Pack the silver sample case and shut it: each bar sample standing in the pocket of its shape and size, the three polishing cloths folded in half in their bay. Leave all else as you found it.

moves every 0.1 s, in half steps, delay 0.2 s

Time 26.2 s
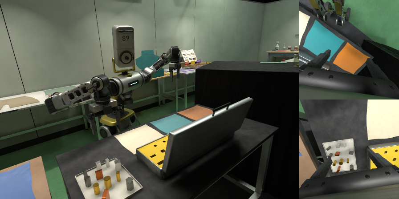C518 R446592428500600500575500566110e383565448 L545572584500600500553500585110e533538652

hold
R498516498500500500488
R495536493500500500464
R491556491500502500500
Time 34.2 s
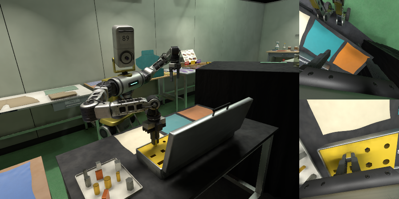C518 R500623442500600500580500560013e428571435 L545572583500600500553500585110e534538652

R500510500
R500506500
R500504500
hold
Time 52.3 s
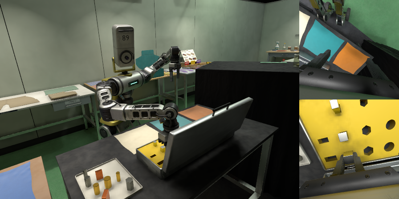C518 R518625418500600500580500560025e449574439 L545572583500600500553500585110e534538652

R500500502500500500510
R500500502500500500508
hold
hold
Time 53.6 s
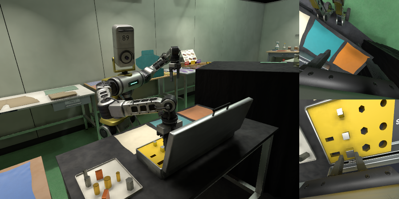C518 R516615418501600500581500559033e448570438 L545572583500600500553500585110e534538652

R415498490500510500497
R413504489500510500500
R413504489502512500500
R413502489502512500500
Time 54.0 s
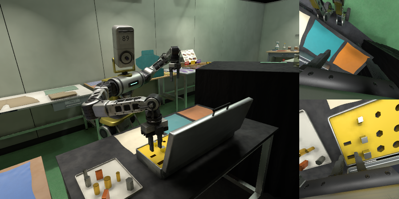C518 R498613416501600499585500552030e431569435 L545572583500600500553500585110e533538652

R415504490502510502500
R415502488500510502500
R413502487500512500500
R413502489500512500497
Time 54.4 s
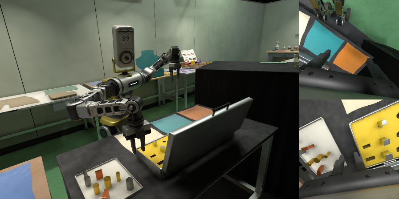C518 R479614413500600500589500545030e413569436 L545572583500600500553500585110e534538652

R415504490500510500500
R415504490502510502500
R413502489502510502500
R413502489500512500500
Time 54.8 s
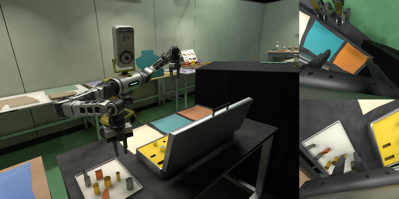C518 R458615410500600500593500537027e393567442 L545572583500600500553500585110e534538652

R413504489500512500500
R413504489500510500500
R415504490500510500497
R415506490500512500500e455496537
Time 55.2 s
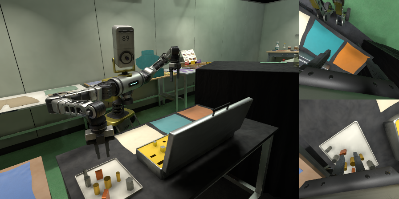C518 R441615408500600500596500530027e383565448 L545572583500600500553500585110e534538652

R421512488500512500500
R445532491
R470552496500502502500
R488558499
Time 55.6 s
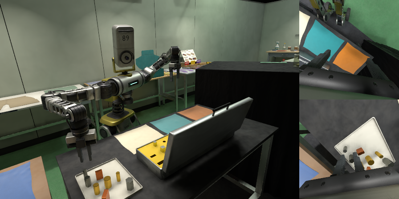C518 R424618406501600500598499522024e373563457 L544572583500600500553500585110e534538652

R496554500
R500542500
R502530500
R502520500
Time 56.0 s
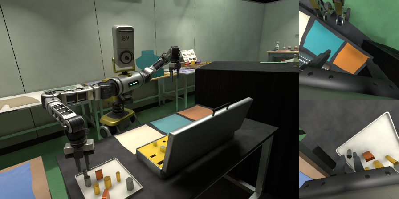C518 R421630406500600500598500522024e372563457 L545572583500600500553500585110e534538652

R500514500
hold
hold
hold
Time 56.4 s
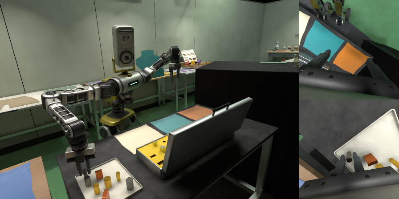C518 R421634406500600500598500522024e373563457 L545572583500600500553500585110e534538652

R500500500500500500484
hold
hold
hold
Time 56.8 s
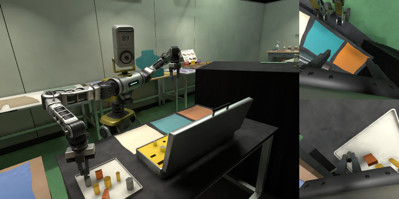C518 R421634406500600500598500522014e373563457 L545572583500600500553500585110e534538652

hold
R500500500500500500504
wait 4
R500482500
R500460500
R500436500
R502420500
R507416505e498506502
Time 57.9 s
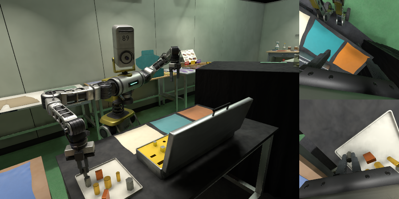C518 R421629406500600499598500522014e372562457 L545572583500600500553500585110e534538652

R517420510
R540442519502496500500
R563468530502490500500
R576488537500488500500
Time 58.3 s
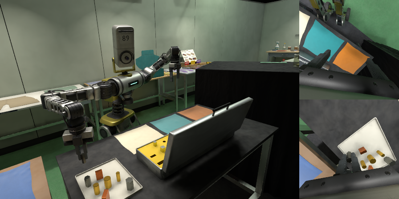C518 R423612407500600499598500522014e372563458 L544572583500600500553500585110e534538652

R578498540500490500500
R578500540500490500500
R580500540500490500500
R580500538500490500500
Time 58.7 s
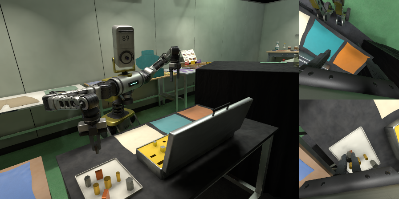C518 R438608414500600500596500529014e378564452 L545572583500600500553500585110e534538652

R578500538502490498500
R578500540502488498500
R578500540500488500500
R578500540500490500500
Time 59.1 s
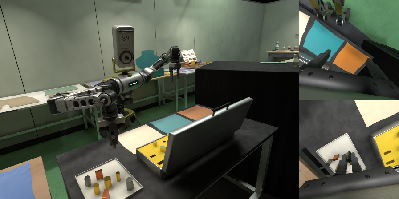C518 R455608423500600500593500536014e388565445 L545572583500600500553500585110e534538652

R578500540500490500500
R578500538500490498500
R578498538500490498500e573502481
R578498540500490500500e577498483
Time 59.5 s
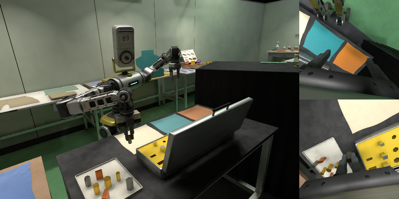C518 R474608432500600500590500544014e406569438 L545572583500600500553500585110e534538652

R578500540500490500500
R578500540500490500500
R578500538500488498500
R578500538500488498500
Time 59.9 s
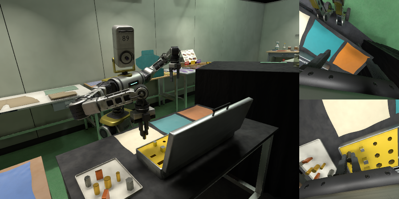C518 R489608440500600500587500550014e419569435 L545572583500600500553500585110e533538652

R576502537500490500500
R563516532500492500500
R543532523498494498500
R521540511
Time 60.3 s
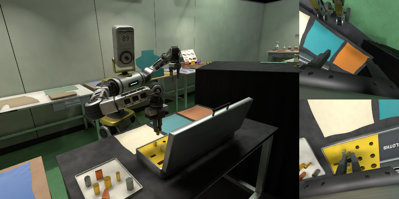C518 R508608449499600500582500558014e440570436 L545572583500600500553500585110e533538652

R506538503
R502530500
R500522500
R500510500
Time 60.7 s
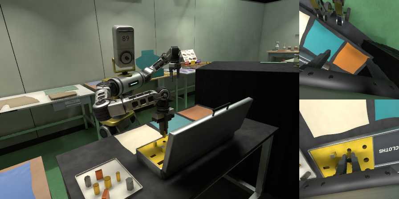C518 R512616451500600500581500559014e442573437 L545572583500600500553500585110e533538652

hold
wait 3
R498502500
R498506502500502500500
R500508502
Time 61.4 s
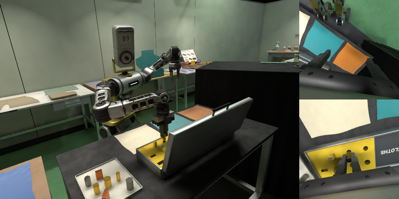C518 R512619451501600500581500559014e442574437 L545572583500600500553500585110e534538652

R500508500
R500506500
R500506500
R500506500
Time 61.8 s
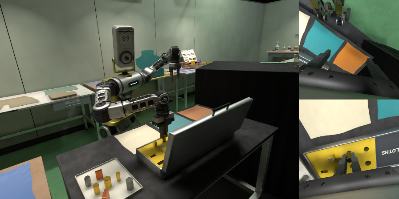C518 R512620451500600500581500558014e442575437 L545572583500600500553500585110e534538652

R500508500
R500510500
R500512500
R500512500
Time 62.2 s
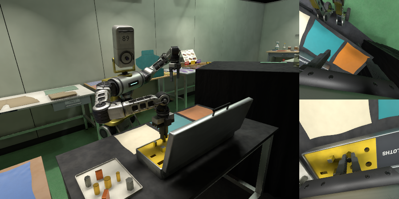C518 R512622451501600500581500558014e441575437 L545572583500600500553500585110e534538652

R500512500
R500510500
R500506500
R500502500
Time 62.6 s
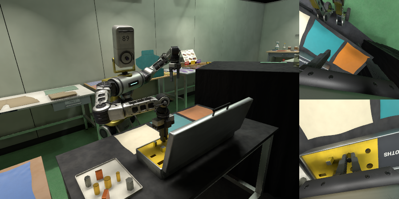C518 R512624451500600500581500559014e441576437 L545572583500600500553500585110e533538652

hold
R500500500
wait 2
R500500500500502500510
R500500500500502500508
hold
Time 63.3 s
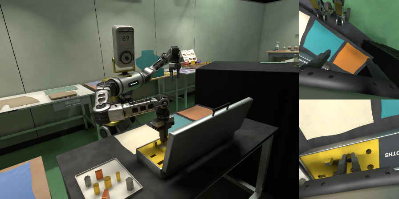C518 R512625451501600500581500558014e441577437 L545572583500600500553500585110e533538652

hold
hold
hold
hold
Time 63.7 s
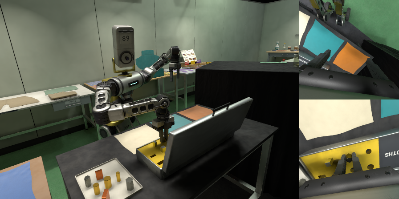C518 R512625451501600500582500558022e441577437 L545572583500600500553500585110e533538652

hold
R500486500
R500470500
R496452498e502478498
R489446493e496472498
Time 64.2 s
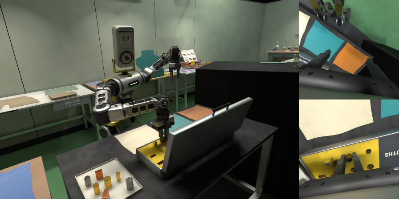C518 R512624451500600500582500558022e441576437 L545572583500600500553500585110e533538652

R466458478e465478492
R442480463502504500503
R427494453
R427498451500504502505
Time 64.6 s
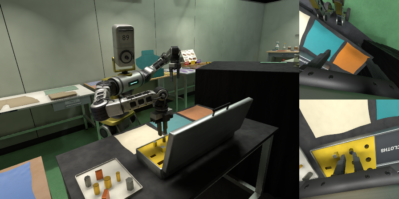C518 R509614449501600499582500558022e438571436 L545572583500600500553500585110e534538652

R425504453500504502500
R427504453500504500500
R425504453500504500500
R427504453500504502500
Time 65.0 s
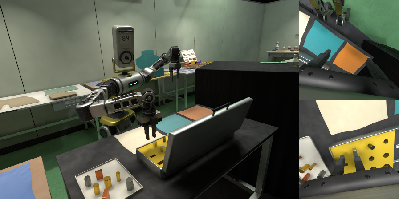C518 R493614439500600500583500555027e422571435 L545572583500600500553500585110e533538652

R427502451500506502500
R425502451500506500504
R425504453500504500500
R427504453500504500500
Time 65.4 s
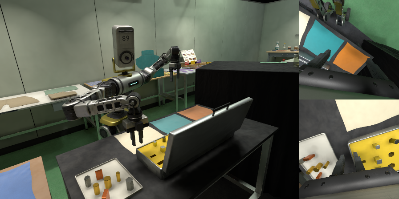C518 R477614428500600500585500552027e406570438 L545572583500600500553500585110e534538652

R427502453500504502500
R425502451500504502500
R425502451500504500500
R427504453500504500504
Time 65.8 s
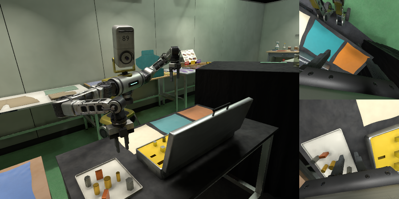C518 R461615418500600500587500549031e393567442 L545572583500600500553500585110e534538652

R427506453500504500500
R431512455500504500500
R451532470500504502500
R474552483
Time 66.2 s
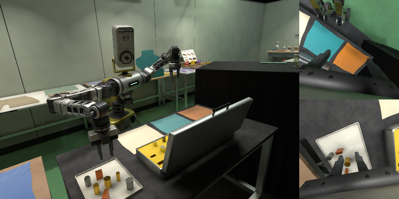C518 R443616406500600501589500546035e383564448 L545572583500600500553500585110e534538652

R491558493
R496554498
R500542500
R500530500
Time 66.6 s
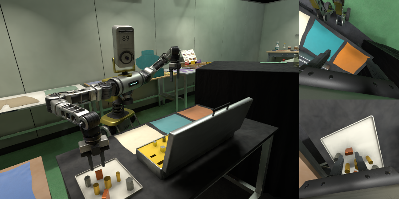C518 R437627403499600501589500545035e383564448 L545572583500600500553500585110e534538652

R502520500
R502514502
R500508500
R500502500
